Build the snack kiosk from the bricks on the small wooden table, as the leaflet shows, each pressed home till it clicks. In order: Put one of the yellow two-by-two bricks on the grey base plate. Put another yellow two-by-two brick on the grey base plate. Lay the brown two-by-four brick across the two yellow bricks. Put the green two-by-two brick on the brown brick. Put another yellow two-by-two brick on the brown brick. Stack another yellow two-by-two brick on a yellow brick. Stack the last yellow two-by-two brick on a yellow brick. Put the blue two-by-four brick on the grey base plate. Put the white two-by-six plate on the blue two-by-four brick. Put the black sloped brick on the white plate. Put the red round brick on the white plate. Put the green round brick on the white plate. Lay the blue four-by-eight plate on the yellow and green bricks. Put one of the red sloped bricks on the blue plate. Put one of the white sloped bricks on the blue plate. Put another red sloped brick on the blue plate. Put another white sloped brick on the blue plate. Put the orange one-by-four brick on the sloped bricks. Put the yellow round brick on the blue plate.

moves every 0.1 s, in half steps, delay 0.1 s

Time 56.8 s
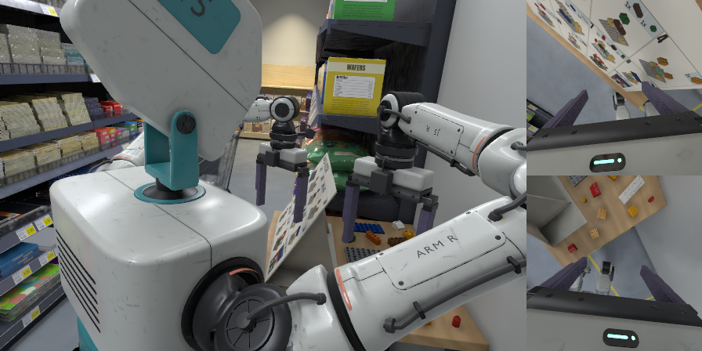C517 R553583395500600500566500425128e565528321 L510591461500600500567500425128e438537480

hold
R500496500 L500496500
R500488500e500488500 L500488500e500488500
R500474500e500474500 L500474500e500474500
R500464500e500464500 L500464500e500464500
R500454500e499458502 L500454500e501458498
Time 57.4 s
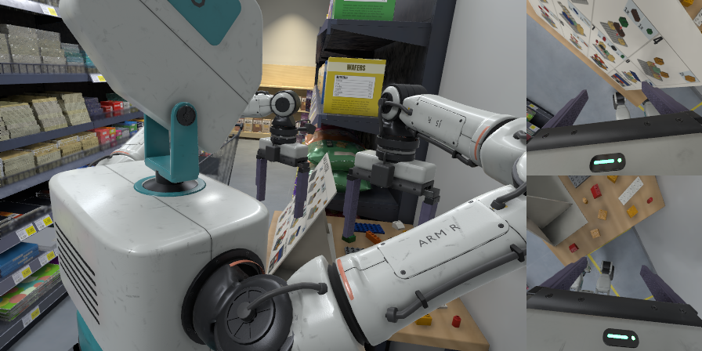C517 R553578395500600500566500425128e565523321 L510586461500600500567500425128e438532480

R500448500e499456502 L500448500e501454498
R500454500e500456500 L500454500e500456500
R500458500e500456500 L500458500e500458500
R500458500e500458500 L500460500e500458500
R500458500e500458500 L500458500e500458500
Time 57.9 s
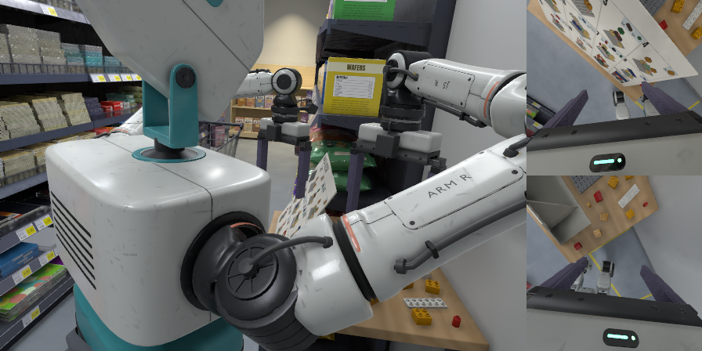C517 R553565395500600500566500425128e565511322 L510573461500600500567500425128e438520479

R500460500e500458500 L500458500e500458500
R500460500e500458500 L500460500e500458500
R500458500e500458500 L500458500e500458500
R500458500e500458500 L500458500e500458500
R500460500e500460500 L500460500e500460500
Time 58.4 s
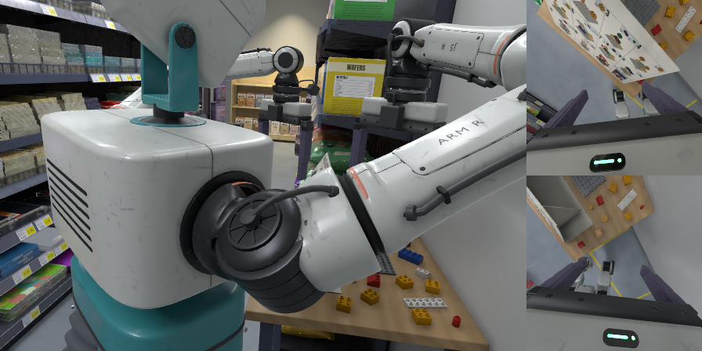C517 R553553395500600500566500425128e565499322 L510561461500600500567500425128e438508479

R500462500e500462500 L500462500e500462500
R500462500e500462500 L500464500e500462500
R500462500e500462500 L500464500e500462500
R500468500e501464498 L500468500e499464502
R500480500e503470500 L500478500e500472503
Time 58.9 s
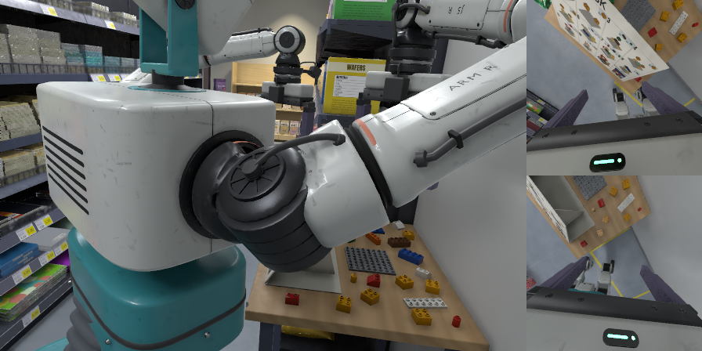C517 R553543395500600500566500425128e565489322 L510551461500600500567500425128e438497479

Le500486503
hold
hold
hold
hold
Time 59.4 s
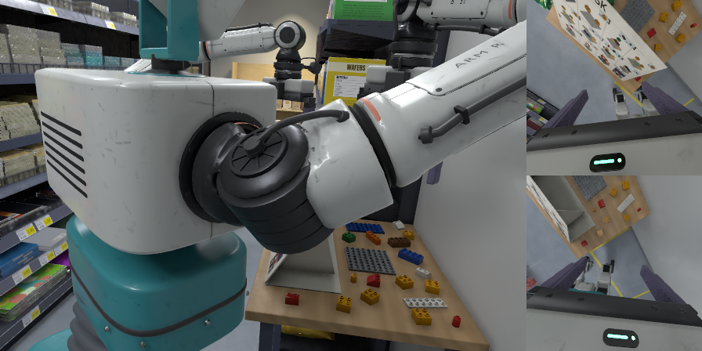C517 R553542395500600500566500425128e565487321 L510550461500600500567500425128e438496480

R511500473 L477488497
R522500441 L452478496
R533502414 L428468493
R538502401 L407464490
R533504414e495530421 L397464490
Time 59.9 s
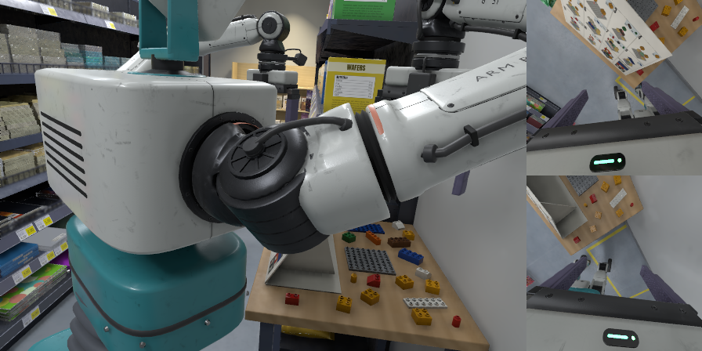C517 R560543378500600501566501425128e566494305 L495544459501600500567500425128e425495482

R524502438 L394466490
R513500467 L392466490e412504496
L392470490e412508493
L393474492e418518493
L400476492e427522490
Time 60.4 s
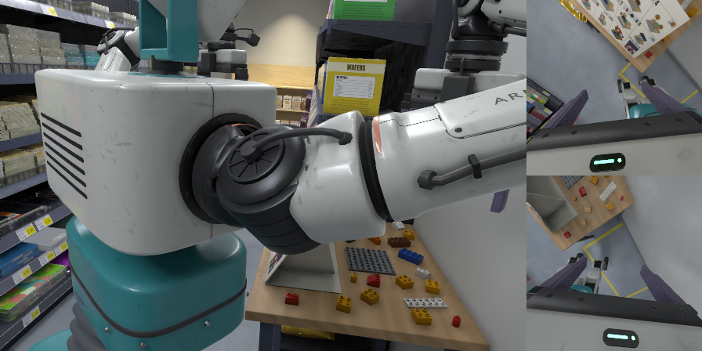C517 R563543369500600501566500425128e565497297 L466536457501600500567499425128e401498481

L422482493e444518490
L445488493e460510490
L472494497e478502493
hold
L500500500
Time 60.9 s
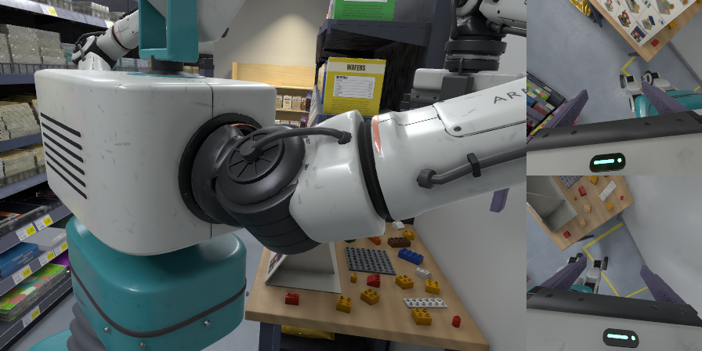C517 R563543369500600500566500425128e565497297 L453533455501600500567500425128e391501479

L500500500
hold
B500500503
B500500509
B500500516
B500500522
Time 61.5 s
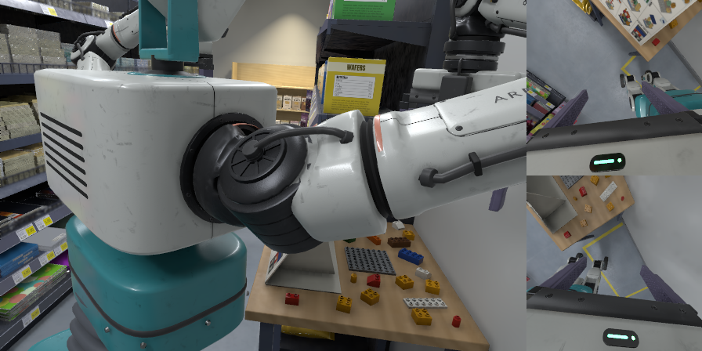C517 R563543371500600500568500426128e567497300 L452533455500600500568500427128e388501478

B500500528
B500500534
L497500500 B500500539
R499500501 B500500545
B500500551
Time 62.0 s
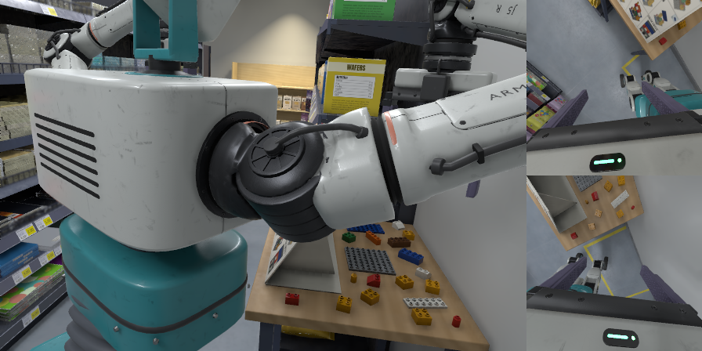C517 R560543388500600500578500437128e574497317 L437533455500600500578500437128e372501468

B500500556
B500500560
B500500564
B500500568
B500500572
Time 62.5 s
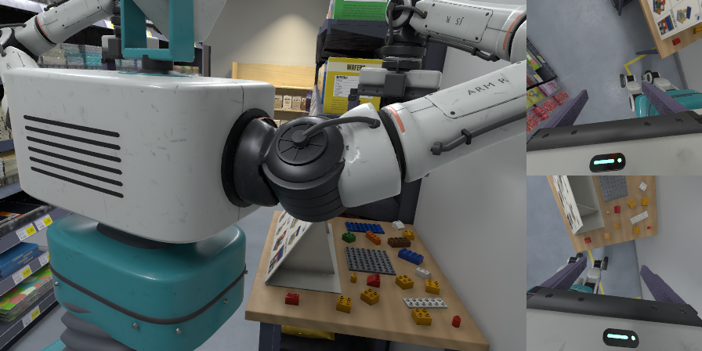C517 R551543410500600500589500454128e580496347 L417533450500600500589500455128e348501447

R499500503500498500500 B500500575
B500500578
R500500500 B500500580
B500500581
B500500582
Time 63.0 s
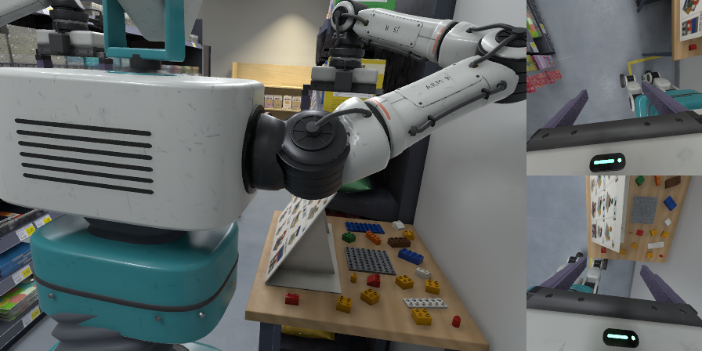C517 R531543438500600500599500483128e577496387 L392533437500600500599500483128e327501413

B500500584
B500500584
B500500584
B500500583
B500500582
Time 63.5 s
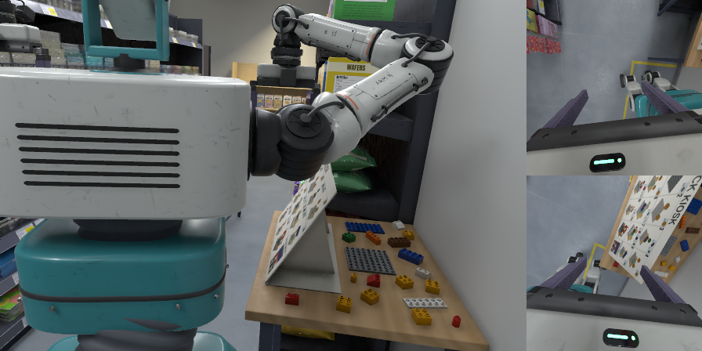C517 R502543460500600500599500516128e561496426 L370533415500600500599500515128e316501371

B500500580
B500500578
B500500576
B500500573
B500500569
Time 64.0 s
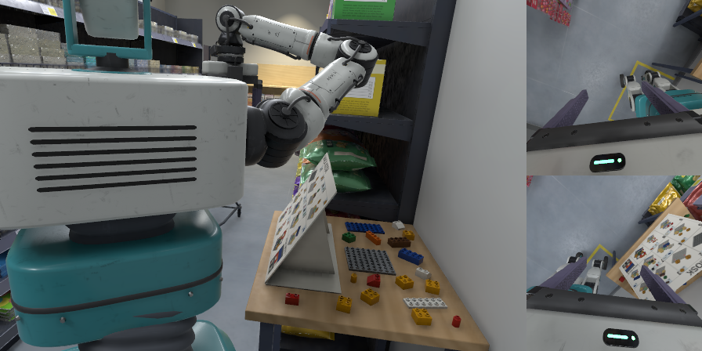C517 R469543471500600500590500544128e537496456 L357533388500600500590500544128e318501331

B500500565
B500500560
B500500556
B500500551
B500500546
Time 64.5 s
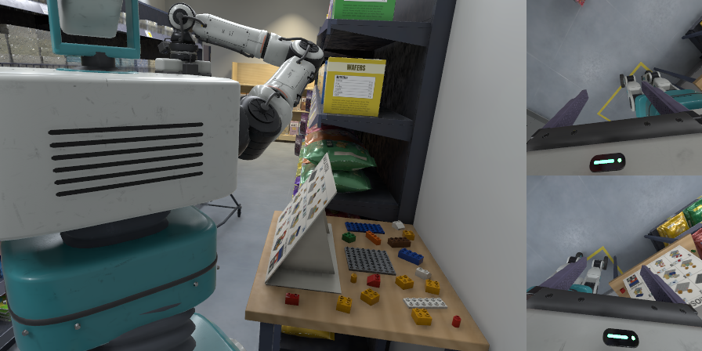C517 R442543473500600500577500564128e512496473 L352533366500600500577500564128e327501303

B500500541
R503500500 B500500535
B500500529
B500500523
B500500517
